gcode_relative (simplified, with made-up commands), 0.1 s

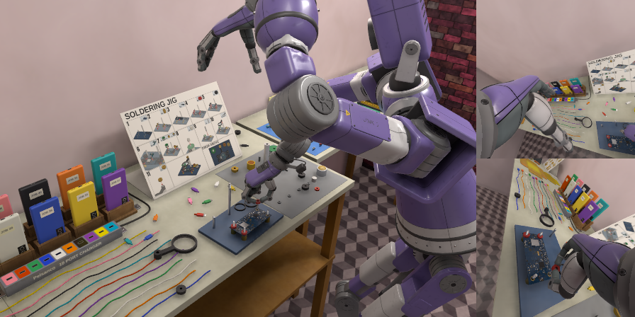R 404 -44 58, 0 0 -100, 94 35 0, 4, tips 18 33 106, 19 60 108, 7 45 63, -10 43 55. L 464 111 541, 0 0 -100, -100 0 0, 96, tips 15 12 123, 21 -106 124, 4 -106 125, -13 -107 122. Base. Camera 281 1041 877, 14 -84 -52, -98 -19 3

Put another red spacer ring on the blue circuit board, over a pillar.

T1 G91 G1 X0.2 Y-1.2 Z-2.3 A0.0 B0.0 C0.0 S0.0
